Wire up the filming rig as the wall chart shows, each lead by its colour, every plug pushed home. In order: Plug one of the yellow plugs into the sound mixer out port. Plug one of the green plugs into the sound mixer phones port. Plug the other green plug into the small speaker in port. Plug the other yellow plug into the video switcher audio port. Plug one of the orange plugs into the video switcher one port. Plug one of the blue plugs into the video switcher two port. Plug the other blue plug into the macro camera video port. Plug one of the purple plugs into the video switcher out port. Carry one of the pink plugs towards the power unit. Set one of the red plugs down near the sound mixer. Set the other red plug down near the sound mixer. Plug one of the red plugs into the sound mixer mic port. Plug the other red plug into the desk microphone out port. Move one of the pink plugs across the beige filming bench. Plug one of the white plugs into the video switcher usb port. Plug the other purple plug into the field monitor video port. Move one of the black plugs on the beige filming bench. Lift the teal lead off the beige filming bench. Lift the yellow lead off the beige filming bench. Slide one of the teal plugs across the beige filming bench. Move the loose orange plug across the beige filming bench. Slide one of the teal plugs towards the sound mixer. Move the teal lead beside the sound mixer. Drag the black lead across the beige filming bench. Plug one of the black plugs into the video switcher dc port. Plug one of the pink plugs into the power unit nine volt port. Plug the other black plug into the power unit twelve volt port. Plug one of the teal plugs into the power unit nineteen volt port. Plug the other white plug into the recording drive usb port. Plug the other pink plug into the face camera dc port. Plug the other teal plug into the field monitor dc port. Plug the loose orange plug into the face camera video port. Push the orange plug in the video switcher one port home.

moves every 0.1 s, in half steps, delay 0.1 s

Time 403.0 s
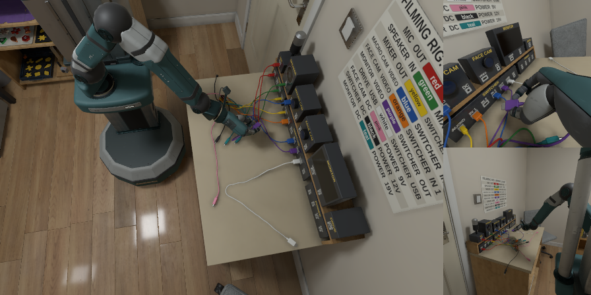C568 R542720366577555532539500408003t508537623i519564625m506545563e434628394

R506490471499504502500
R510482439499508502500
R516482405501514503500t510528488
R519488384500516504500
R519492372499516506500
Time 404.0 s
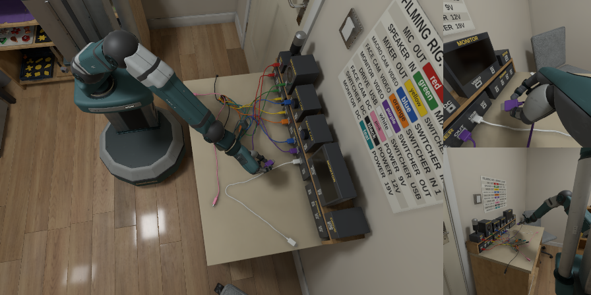C568 R551717323578560518521501402003t508537623i520563625m506545563e439639379

R612502463499496502500
R609502487500494500500
R586502508498492499500
R559502518498494499500
R530498515
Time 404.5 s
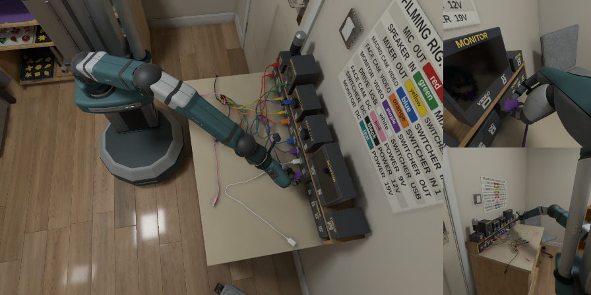C568 R577718315576562520525501403003t508536623i520563625m506545563e453663373

hold
hold
hold
R500500500500500500500
hold
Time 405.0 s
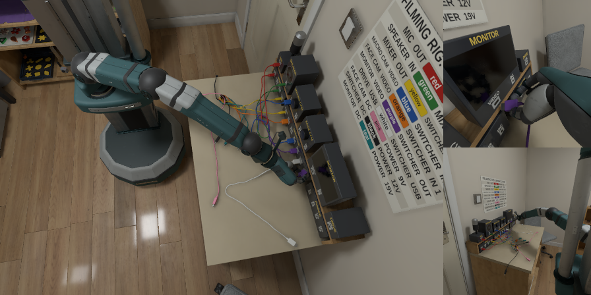C568 R580718317576561521526501404003t508536623i520563625m506545563e455666373

hold
hold
hold
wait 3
Rt511528488
hold
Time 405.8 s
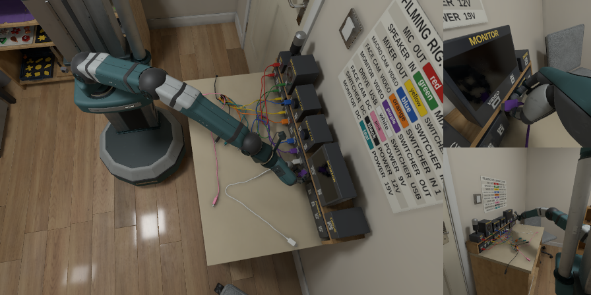C568 R580718317576561521526501404003t508536623i520563625m506545563e455666373

hold
hold
hold
hold
hold
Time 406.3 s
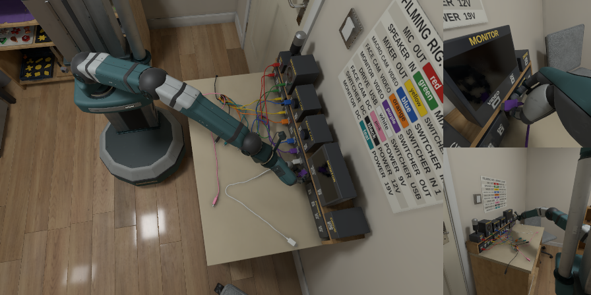C568 R580718317576561521526501404003t508536623i520563625m506545563e455666373

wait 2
Rt510525490i500476490
Rt510523491i499478491
Rt510521492i499480492
Rt509520493i500481493
Rt505520493i502481494
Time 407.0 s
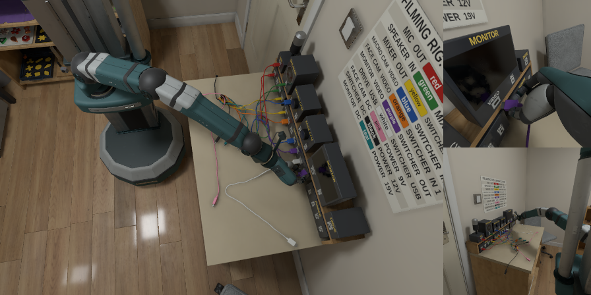C568 R580718317576561521526501404005t512535624i516564625m506545563e455666373

Rt502520493i502482494
Rt501519493
Rt500519493i503482494
hold
hold
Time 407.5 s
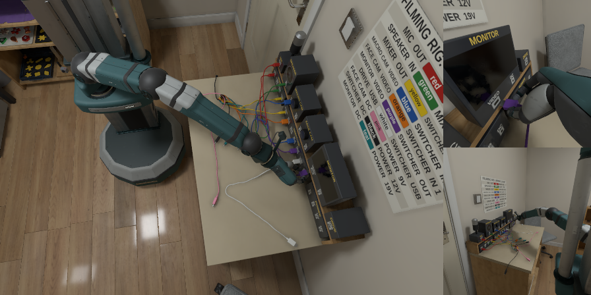C568 R580718317576561521526501404005t513535624i516564625m506545563e455666373

R502500501t501518494
hold
hold
hold
Rt502518493i503483494
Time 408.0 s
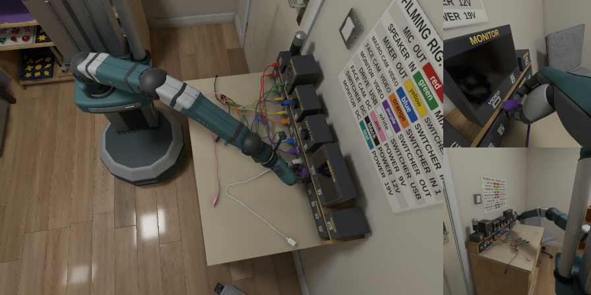C568 R581718317576561521526501404005t510534624i516564625m506545563e455667373

hold
hold
hold
Rt504518494i501485495
hold
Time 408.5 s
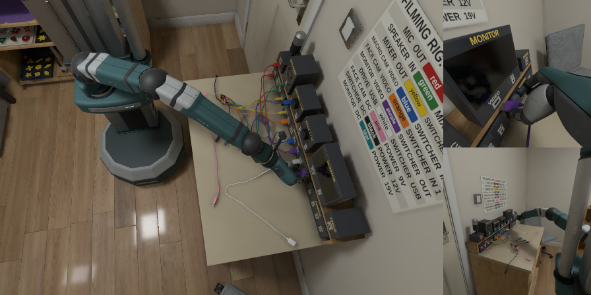C568 R581718317576561521526501404004t507535623i518563625m506545563e455667373

hold
B503500500
B512500500
R500500500 B521500500
B521500500
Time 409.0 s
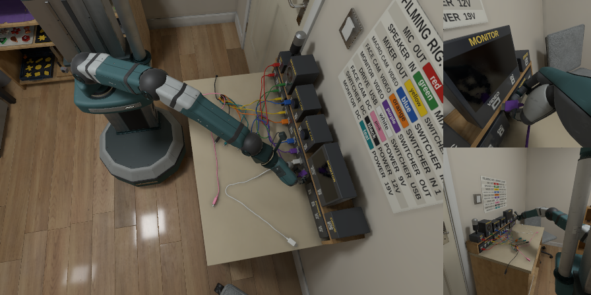C568 R581718316576561521526501404004t507535623i518563625m506545563e456667372

B512500500
hold
hold
hold
hold
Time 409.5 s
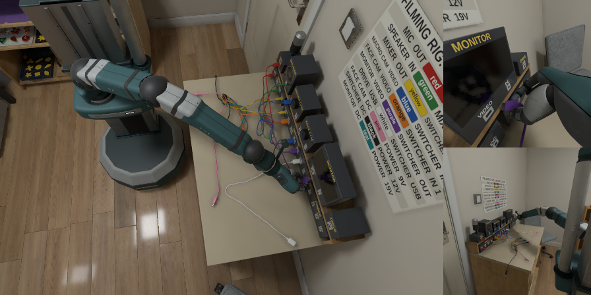C568 R582718310576561522526501404005t507535623i518563625m506545563e456667366

Rt503518494
R500498507505500503500
R502498517514502508500t503519493i501484494
R504498525520504509500
R504500528521506512500
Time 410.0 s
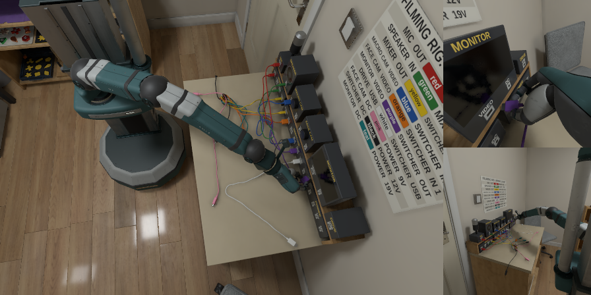C568 R582718311575562523525506403004t506535623i517563625m506545563e457667367

R503500523517504510500
R502498513510502506500
hold
Rt507518495
hold
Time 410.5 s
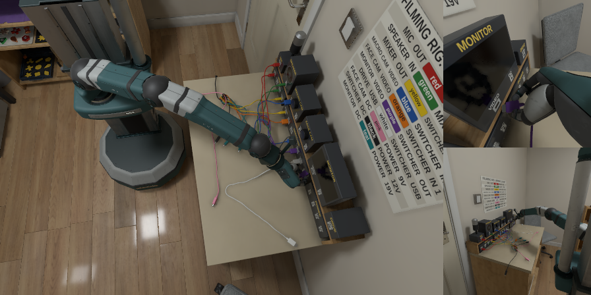C568 R582718316572564529521519404003t504536622i517563625m506545563e458668368

hold
Rt508518494
hold
hold
hold
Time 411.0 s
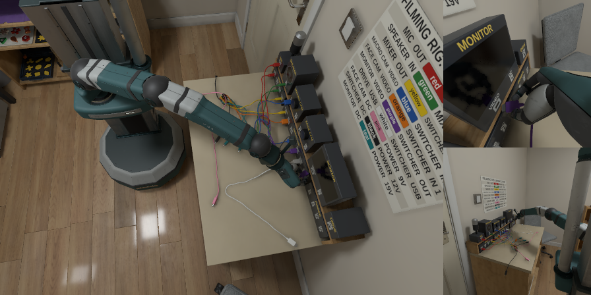C568 R582718316572564529521519404003t504535623i517563625m506545563e458668368

hold
R482506503513512494500t508520493i501483494
R463514508529528487500
R440520511547542479500t508521493i502482494
R430528512559554474500
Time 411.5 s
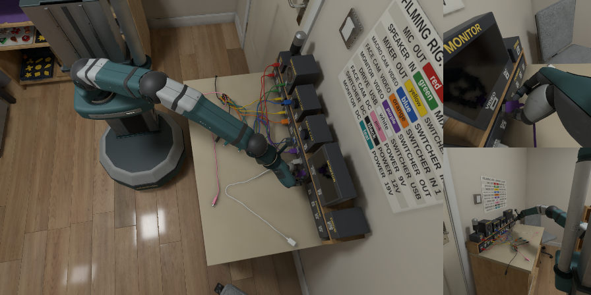C568 R579719317577557528514528405004t504535623i516563625m506545563e456662369

R438530499565560473500
R455530483566562474500
R469530470565562476500
R476528465563564476500
R480522458557560478500
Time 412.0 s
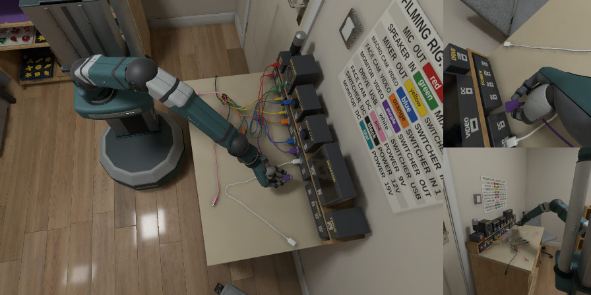C568 R566725314596526504482575437003t504536623i518563625m506545563e450652370

R486520452549552480500
R495514446534540485500
R500512444519526491500
R503506448510516494500t509520493
R504504454506512497500
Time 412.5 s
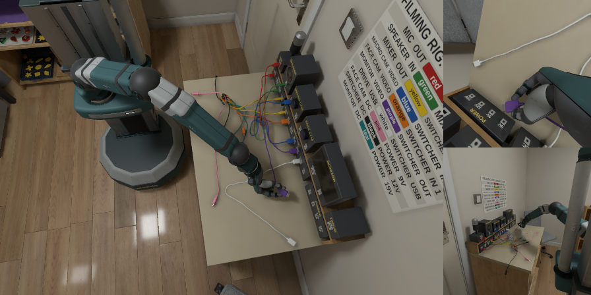C568 R564729301595515472478595478003t504536623i518563625m506545563e452658365

R505504456505510496500
R505504456505510496500
R504504458505510496500
R503502460504510498500
R502502473t511520493
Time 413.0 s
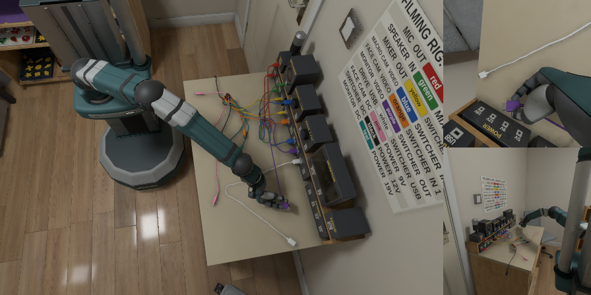C568 R565731290592515463479597486003t504536623i518563625m506545563e454667361

R500502488t511515495i501487495
R500498500498500499500t508509497
Rt506491505i497507504m500499512
Rt506493505i498506504
R500500500t506495504i498504503
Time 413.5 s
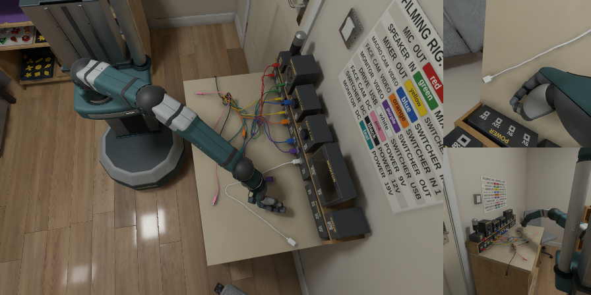C568 R565731286591514461479597487000t509547620i518552623m506544565e454670360

Rt503501502i500497501m500500503
Ri500495500
Rt500503499i500495499
Rt501512495i502487495m500500498
Rt502515494i503485494m500500497
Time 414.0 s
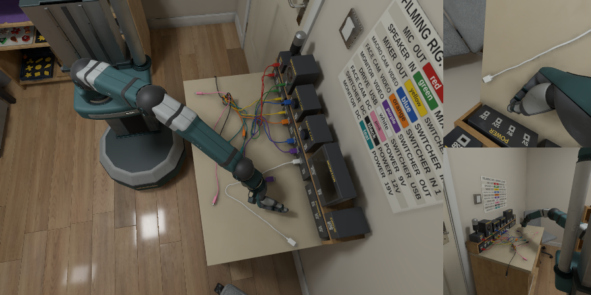C568 R565731286591514461479597487000t515542625i516554626m506544575e454670360

Rt501507498i501494498m500500497
Rt500504499i500496499m500500497
R490500508489490503500t500500499i499500499m500500499
R482500519473474510500t500490500i499508500m500500501
R469498533456458516500t500484500i499515500m500500503
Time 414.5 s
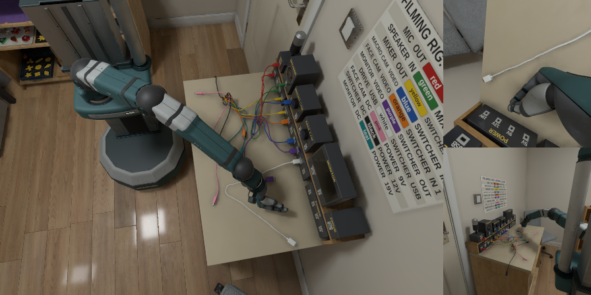C568 R565731287592514463479596483000t515542625i516554626m506544571e453668360

R461498542441448521500t500483500i499515500
R457498549433444523500t500489500m500500502
R458498552429444526500
R460498553427446527500
R461496554426446528500
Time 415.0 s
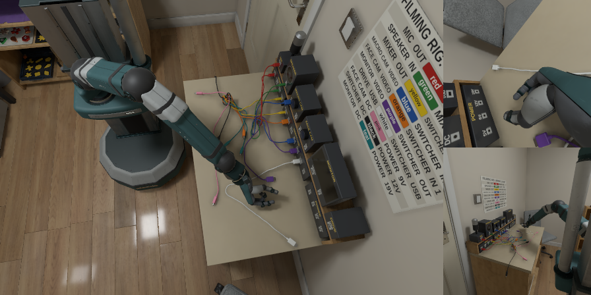C568 R555731299598521497483569430017t515525624i515569625m506544574e447653363

R465500556426450528500
R467506557426452528500
R473514549437462524500t500501500
R482518536455474518500
R492516521476486509500
